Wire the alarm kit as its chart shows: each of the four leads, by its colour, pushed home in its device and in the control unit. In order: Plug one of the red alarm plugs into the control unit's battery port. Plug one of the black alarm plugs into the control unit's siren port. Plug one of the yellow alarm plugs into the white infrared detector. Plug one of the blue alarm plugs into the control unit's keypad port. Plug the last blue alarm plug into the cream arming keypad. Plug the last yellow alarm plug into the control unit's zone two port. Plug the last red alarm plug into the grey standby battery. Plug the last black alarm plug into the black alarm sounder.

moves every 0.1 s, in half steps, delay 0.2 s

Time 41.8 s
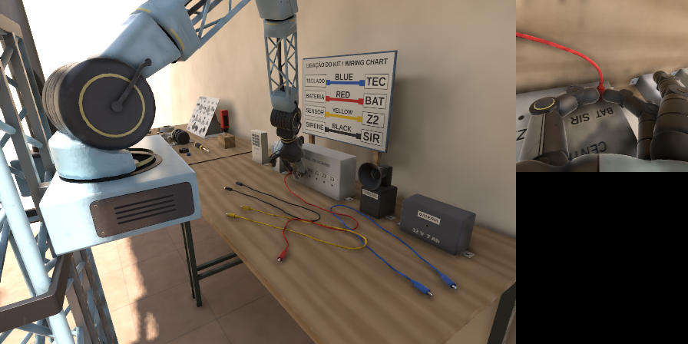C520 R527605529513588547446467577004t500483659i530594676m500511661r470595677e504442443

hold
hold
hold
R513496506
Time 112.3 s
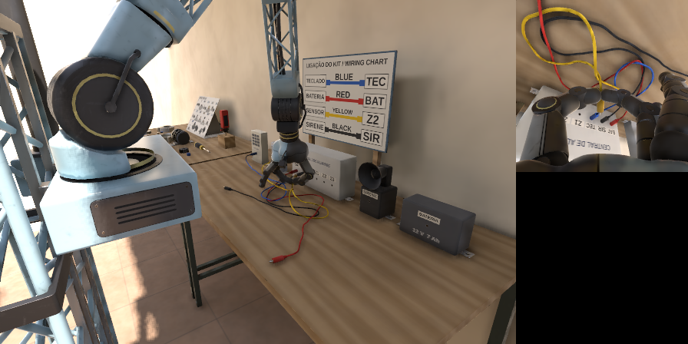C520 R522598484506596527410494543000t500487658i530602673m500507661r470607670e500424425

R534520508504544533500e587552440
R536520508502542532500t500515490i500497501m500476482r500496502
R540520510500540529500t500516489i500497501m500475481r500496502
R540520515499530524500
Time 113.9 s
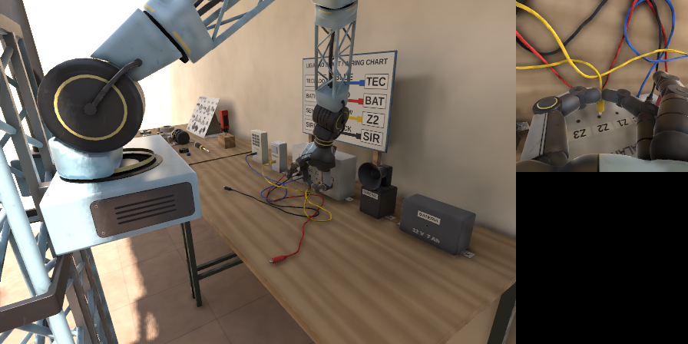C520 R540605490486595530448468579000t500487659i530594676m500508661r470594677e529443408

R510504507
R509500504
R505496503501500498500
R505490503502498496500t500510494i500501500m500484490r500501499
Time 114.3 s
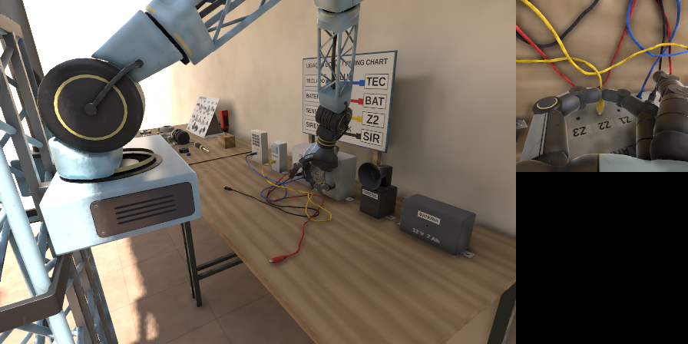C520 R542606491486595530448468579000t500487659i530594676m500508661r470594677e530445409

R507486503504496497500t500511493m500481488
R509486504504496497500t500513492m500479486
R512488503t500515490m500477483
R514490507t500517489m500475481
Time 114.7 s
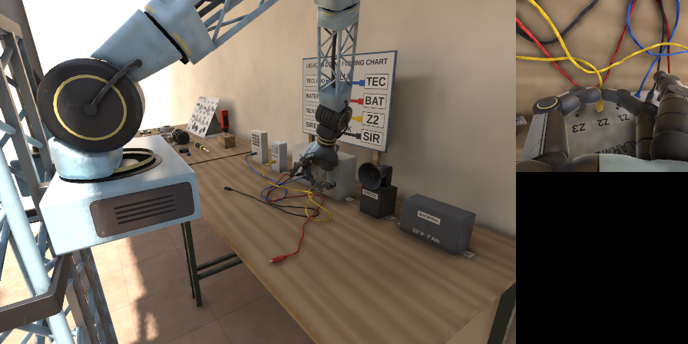C520 R543605491487594530447467578000t500487659i530595676m500507662r470594676e529444408

R515492510t500518488m500473480
R518494509
R514494507
R514494507
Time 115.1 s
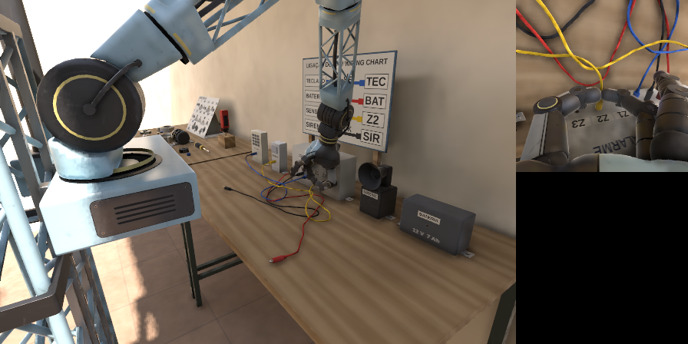C520 R544604492487594530446467578000t500487659i530595676m500507662r470595676e530444407

hold
hold
R504496502
R496498498
R495498497
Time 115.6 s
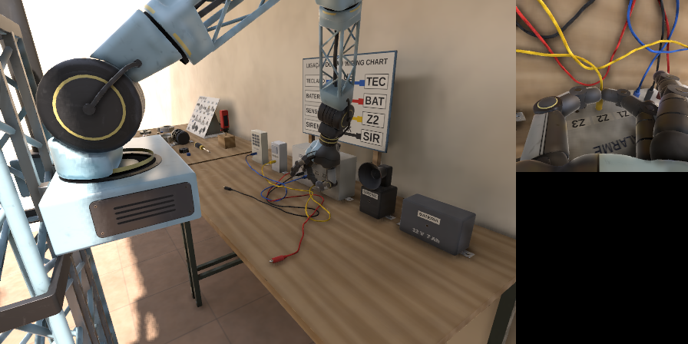C520 R544604492486594530446467578000t500487660i530595676m500507662r470595676e530445407

hold
hold
Rt500516489i500503499m500476482r500503499
R498498499t500506494i500514492m500490490r500513494
Rt500494499i500524485m500507497r500522487
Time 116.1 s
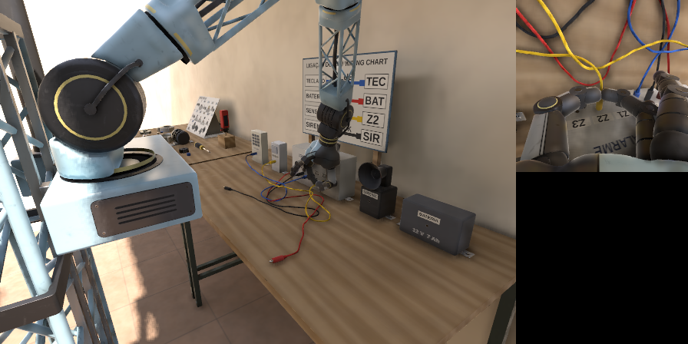C520 R544604492487594531446467578000t500487660i530595676m500507662r470595676e530444407

Rt500491498i500521486m500513498r500521486
Rt500490499i500515489m500514499r500516489
Ri500509493m500509501r500510492
Rt500497500r500506495
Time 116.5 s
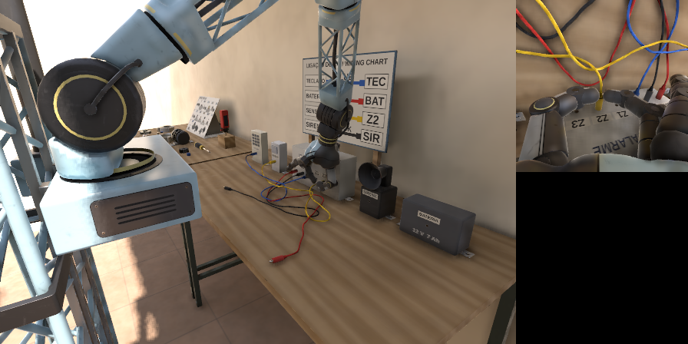C520 R544604492487594531446467577009t500482658i530617663m500515659r470616664e530444407

R499498497
R492490489i500501499m500499500r500505496
R485482481
R475478473498508499500
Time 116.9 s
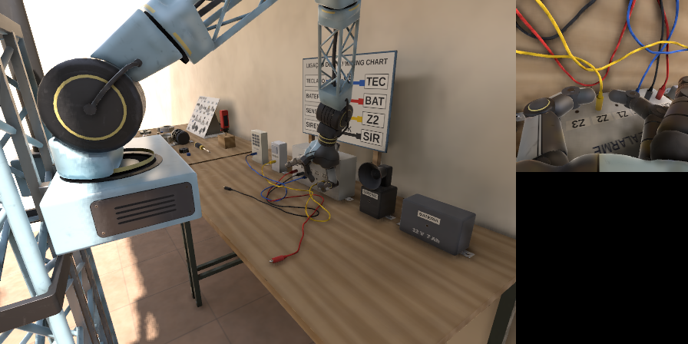C520 R543604492487594531446467578020t500477658i530624657m500521660r470621660e529444407

R473476465496516498500r500501499
R472478458492530498500
R476482453490542497500
R480488455491550496500
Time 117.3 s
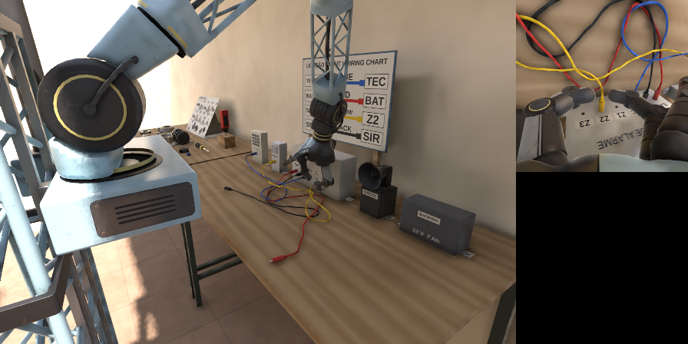C520 R539599486491595531452469582019t500477658i530624657m500520660r470625657e525437405

R481492456491552496500
R484494455493554497500
R484494455495554496500
R485496453495554497500
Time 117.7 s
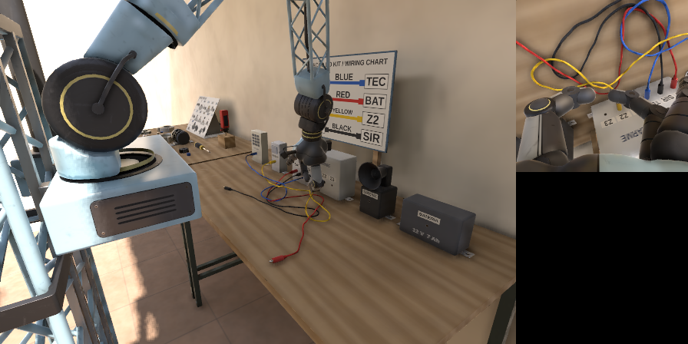C520 R535597476503596526483475595019t500477658i530624657m500520660r470625657e512426412

R484498455496554500500
R484500455498554504500
R483500452498554504500
R485500453499554506500
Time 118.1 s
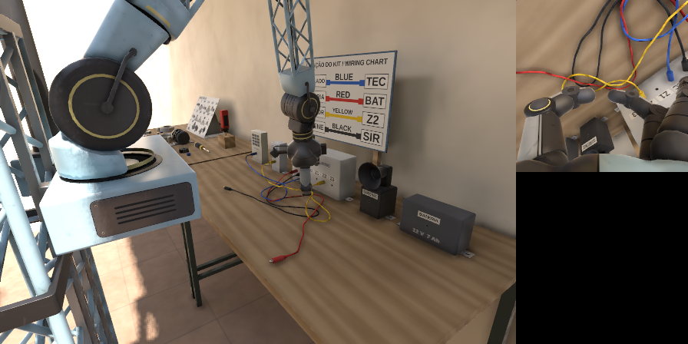C520 R532596467512597521521476595019t500477658i530625657m500520660r470625657e500421419

R483502456501554507500
R482504454500552509500
R483504452500552509500
R480504453499552511500
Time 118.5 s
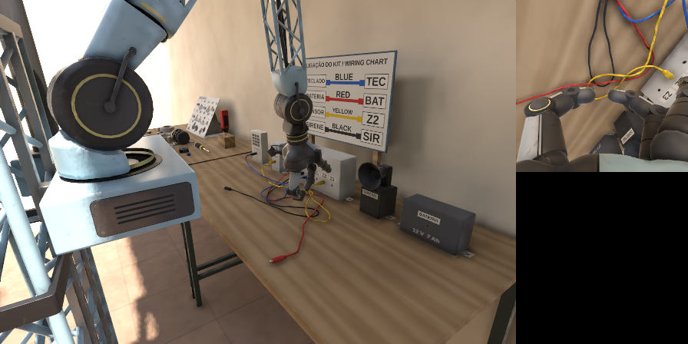C520 R529596457515597517557477579019t500477658i530625657m500520660r470625657e496418420

R483504452501554512500
R483504452501552512500
R483504452499552511500
R482506454499552511500
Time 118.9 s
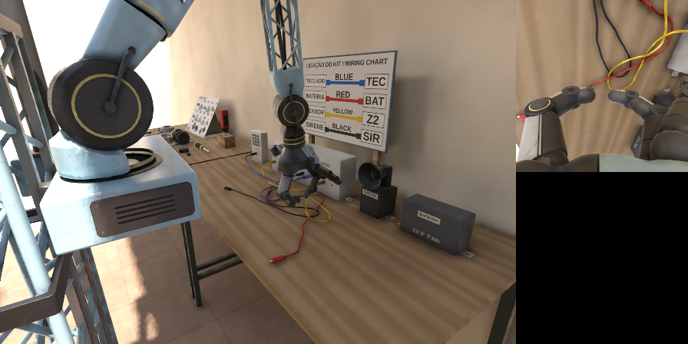C520 R525597447513598512584482552019t500477658i530625657m500520660r470625657e495417418

R484506455499552511500
R483506452499554511500
R482506454499554511500
R482508454497552510500
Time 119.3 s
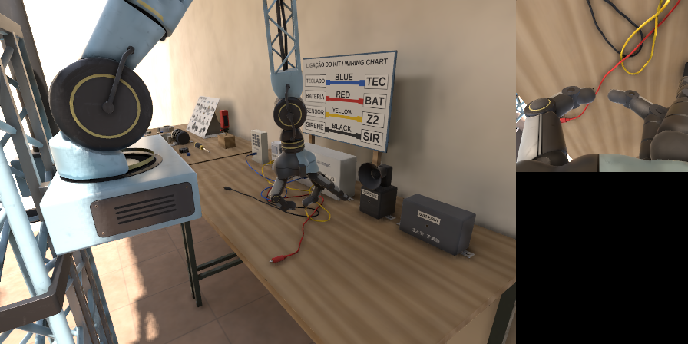C520 R522598437509599508598489517019t500477658i530625657m500520660r470625657e496416416

R485508453497552510500
R484508455496552509500
R484508455496554509500
R483510456496554509500e504508511
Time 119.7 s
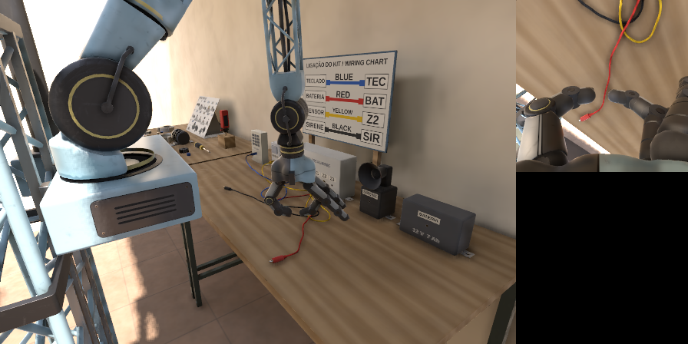C520 R518600427505600504598496479019t500477658i530625657m500520660r470625657e498416414

R487512454497554507500e507508508
R487512454497552507500e507510512
R486512455495552506500e507512512
R484514455492552507500e512514512
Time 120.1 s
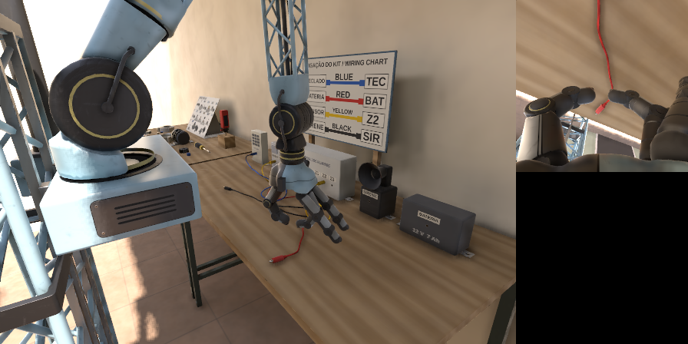C520 R515602418500600501582501443019t500477658i530625657m500520660r470625657e499417415

R484516455492552507500e514516511
R483518456495550506500e522518504
R481520460496544505500e530520492
R484520473496528503500e539518474
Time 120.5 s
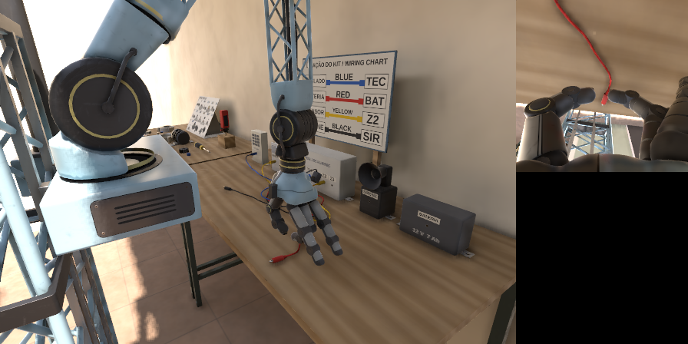C520 R512605409495600498556501417019t500477658i530625657m500520660r470625657e502420416

R487518485496512503500e533516478
R487518489e509520522
R492514494500500500500e492520549
Re488510539
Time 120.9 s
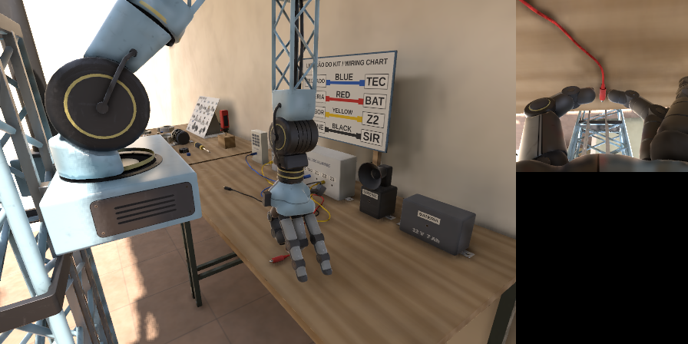C520 R509609404492600497540500408019t500477658i530625657m500520660r470625657e508424412

hold
R501500498
hold
R499504502498498499500
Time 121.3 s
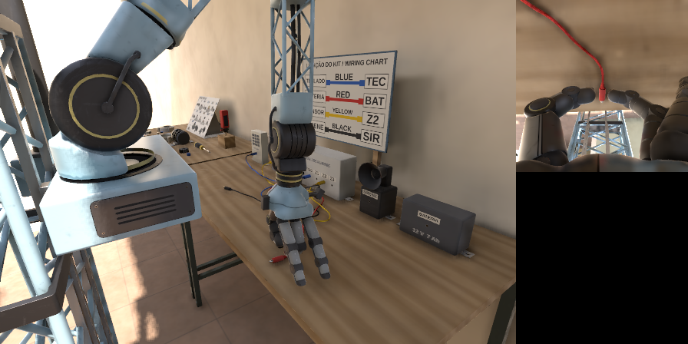C520 R508610403492600497540500408019t500477658i530625657m500520660r470625657e507426419

R501510498495496497500
R502516496493496497500
R501520498493496497500
R501522498
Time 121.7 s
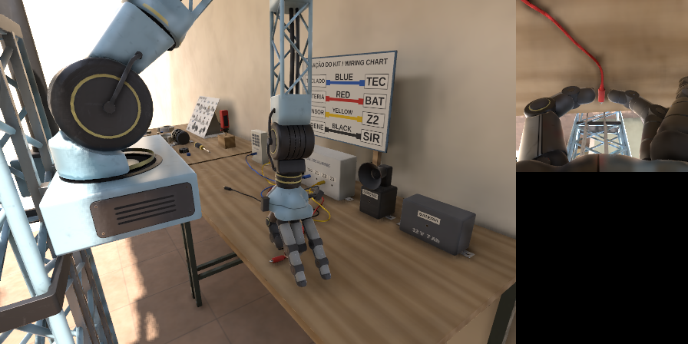C520 R508611403493600495541498409019t500477658i530625657m500520660r470625657e507427422

R503520499
R503516499498500499500t500504500m500497500
R500508500t500505500m500496500
R501506498t500504501m500496501
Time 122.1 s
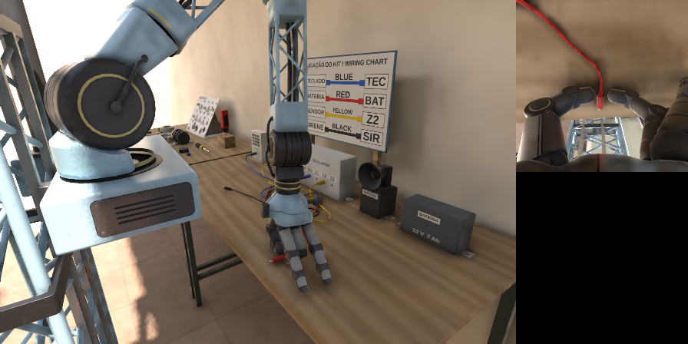C520 R508616402494600492543495410019t500477658i530625657m500520660r470625657e505433433

R501506498t500503501m500496500
R501506498t500502501m500495500
R501508498t500502501m500495500
Rt500502501m500496500
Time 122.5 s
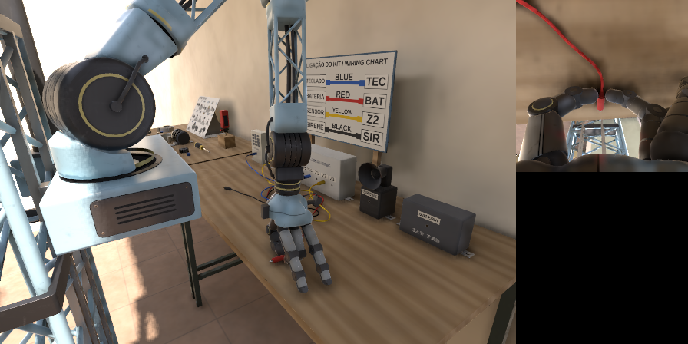C520 R508616403495600492543495410010t500482657i530625657m500515660r470625657e505434435

Rt500502502m500496501
Rt500503502m500496501
Rt500500501i500500501m500497499r500499501
Rt500506497i500495505m500489493r500495504
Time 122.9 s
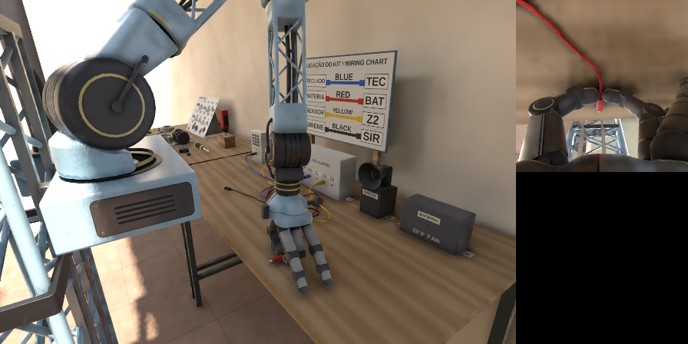C520 R508616403495600492543495410003t500484656i530625657m500510659r470625657e505435435

R500506500t500511494i500493506m500481487r500493506
R500502500t500514493i500491508m500478485r500493506
R500498500i500492507r500492506
Ri500492506m500480487r500492506
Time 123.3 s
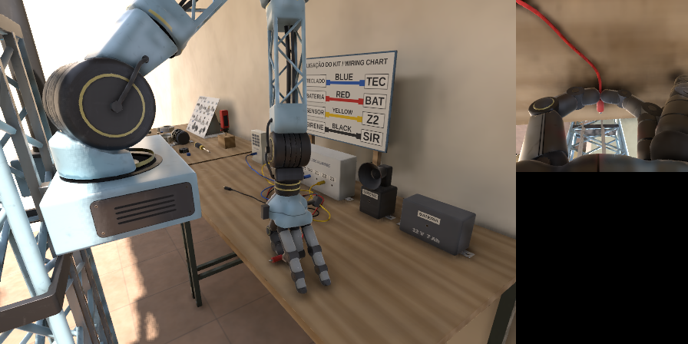C520 R508616403495600492543495410000t500485656i530619662m500507657r470620661e505435435

R499490502t500511495i500492506m500483491r500492506
R501478503t500509496m500486493r500492505
R507468503502496501500t500507497i500498501m500489495r500493504
R515466501502488501500t500505498i500502498m500492496r500497502
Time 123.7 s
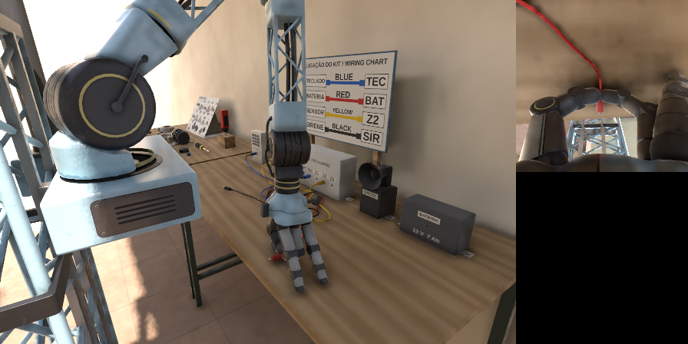C520 R508615403495599491543494410000t500486657i530611668m500507659r470611668e504434434

R521468501504482500500t500503499i500505496m500496498r500498501e496462445
R522470500504476500500i500508494m500495498r500502498e475474488
R524474501504462500500t500503498i500510493m500495497r500504497e479476488
R534476499505452498500t500504498m500494496e494476462
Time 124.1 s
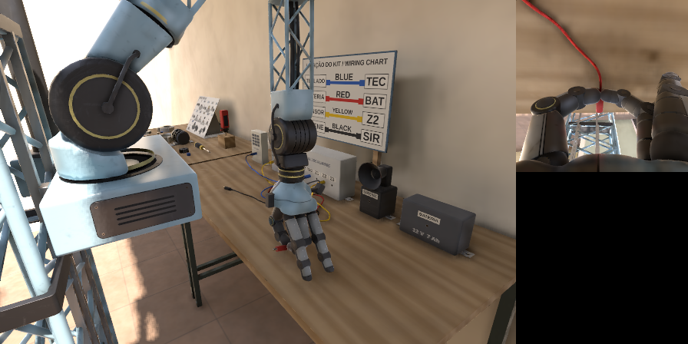C520 R512608403496600493551496414000t500486657i530607671m500507660r470606671e505424419

R538480494508446497500m500493496e505480449
R537484498506446496500t500505498m500492496
R536486499504446495500m500492495
R539486497505448494500t500506497i500501499m500491495
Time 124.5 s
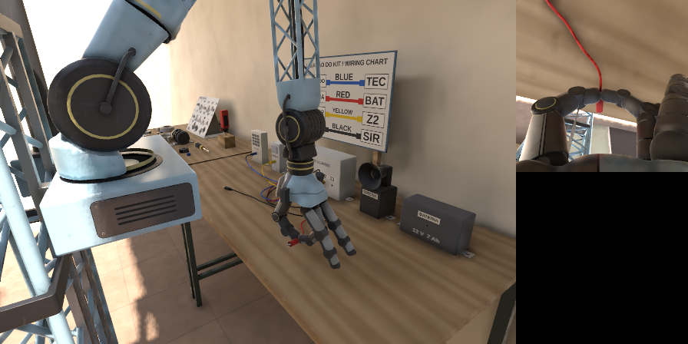C520 R519603403499600496577498436000t500486658i530616665m500507660r470610668e503420413

R540488495503448493500m500490494
R540490495503448493500t500507496m500489493
R540490499502448492500i500501499m500488493
R539490497500448491500t500508496r500499501
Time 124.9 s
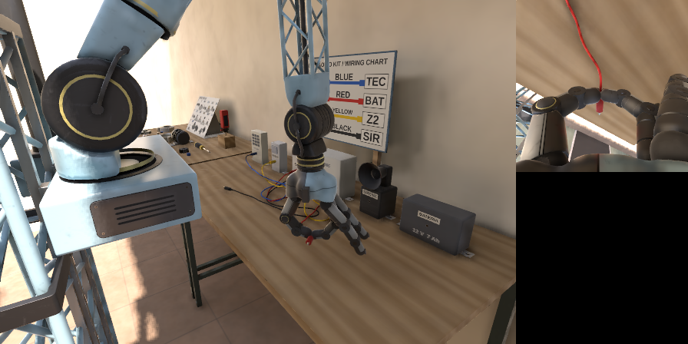C520 R527601402505600499595495469000t500486658i530614666m500507660r470610668e505417403

R539492497500448491500m500487492r500498501
R541494498497448492500
R543494498497448492500t500509495i500502498m500485491r500497501
R541494498496448489500
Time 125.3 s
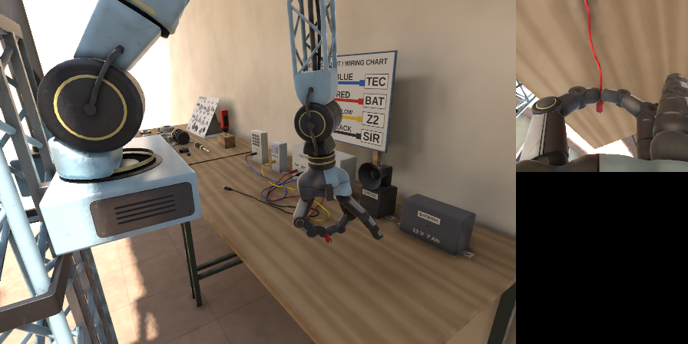C520 R535599402510599502599490506000t500487658i530612667m500507660r470609669e507416395

R542494496496448489500t500510494i500502498m500484490r500498502
R544496497494448490500t500511494m500483489r500498502
R543498498494448490500
R540498499494448490500t500512493i500504497m500481488r500497502
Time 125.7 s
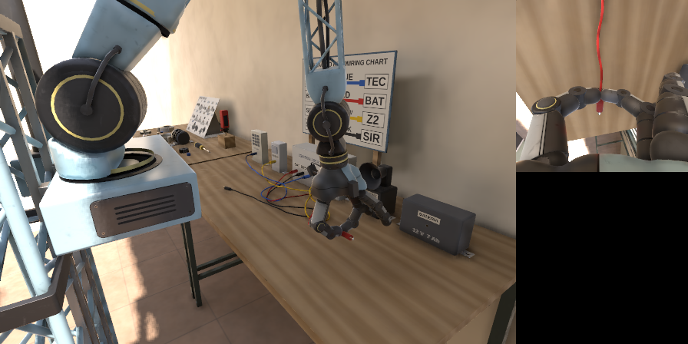C520 R544598402516599504589484543000t500487658i530609670m500507660r470607670e508416391

R542498496493448492500
R543498498492448494500t500513492i500504497m500480486r500497501
R542500500492448494500
R541502498493448497500t500514491i500503498m500478485r500497501
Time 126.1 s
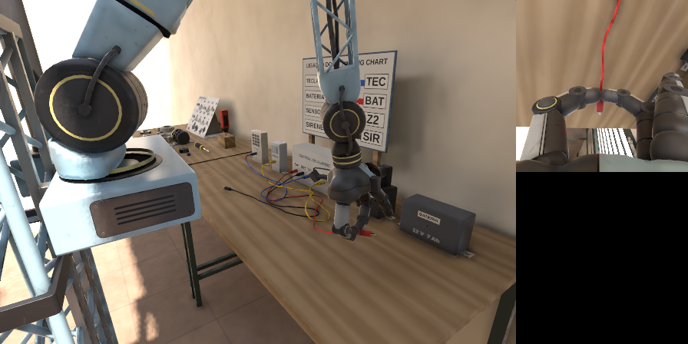C520 R553598401520598505565483574000t500487658i530608670m500507661r470604672e510417389

R541504498494446499500
R541506502495446502500i500503498m500477484r500497502
R541506502496448503500t500515490i500502499m500476483
R539508501497448505500
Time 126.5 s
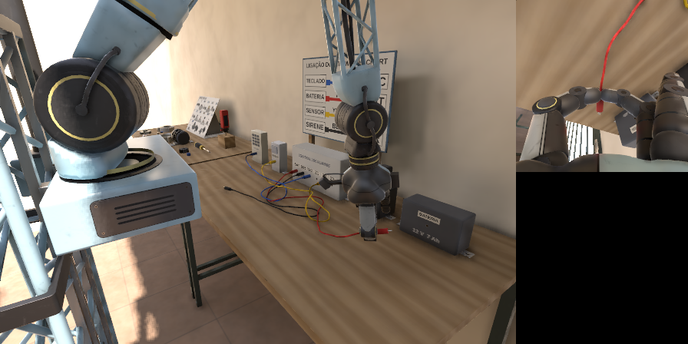C520 R561598401519598507533487594000t500487658i530608670m500507661r470601673e513420386

R538510500498448508500t500516490i500500499m500475482r500497501
R537512502502448510500e536532444
R538514505503448512500t500516489i500497502r500497501e540538439
R539514506505448513500i500492505m500474481e543544434
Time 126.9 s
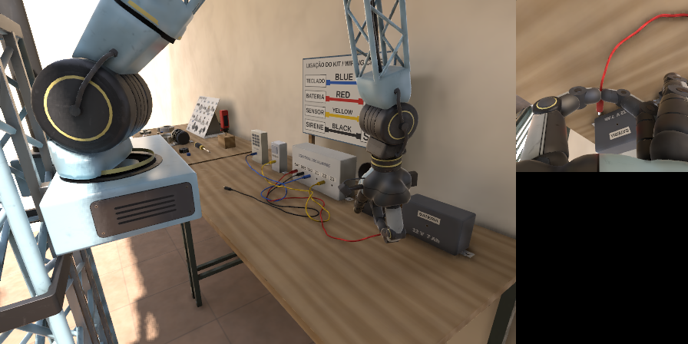C520 R569600402511599511496490599000t500487658i530608670m500507661r470597675e519424377

R541514507506448512500
R541514507508452511500i500496502r500499501
R543514512509458509500i500499500
R544514515508468506500i500499500
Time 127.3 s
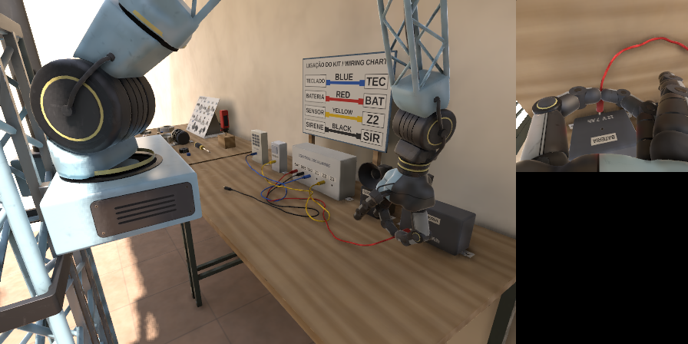C520 R577603403497599515461485591000t500487658i530602674m500507661r470595676e528432365

R540512519i500497501
R530508517502496501500i500496502
R514502511t500516490i500496502m500475482r500499500
Rt500513492i500495502m500480486r500497501
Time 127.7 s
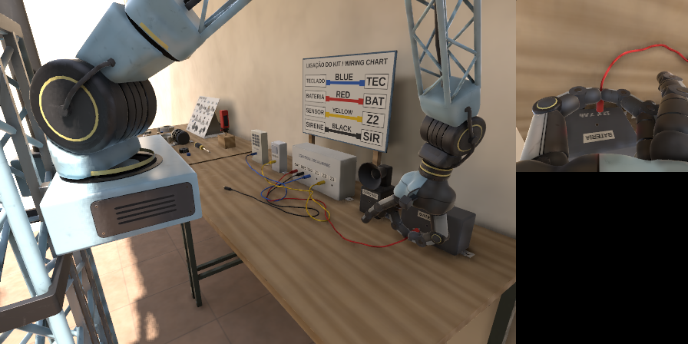C520 R585606406490598518445480581000t500487658i530599674m500507661r470595676e535442358

Rt500509494i500495502m500485490r500496502
Rt500508495m500486492r500498501
Rr500501500
R500500500i500500499r500502499
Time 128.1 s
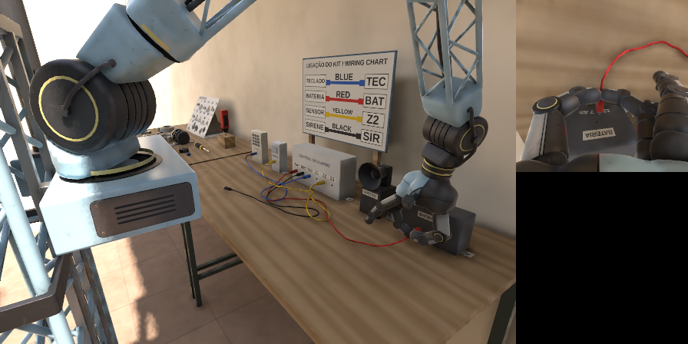C520 R586606407490598518445480581000t500487659i530594677m500507661r470592678e536444358

R510496503
R520494505
R523496507
R518502509
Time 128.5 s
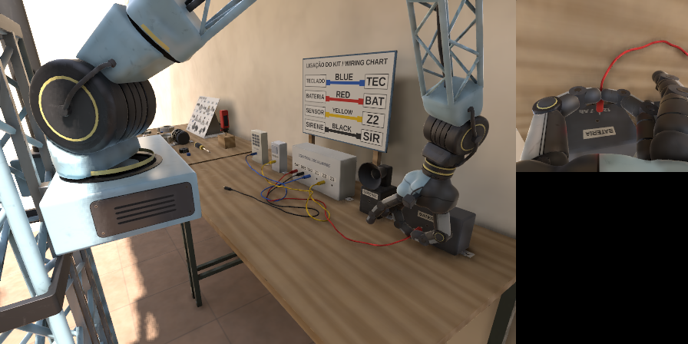C520 R587605407490598518445480581000t500487659i530593676m500507661r470593677e536444358

R514504509
R510504507
R509502504
R507500503500498500500
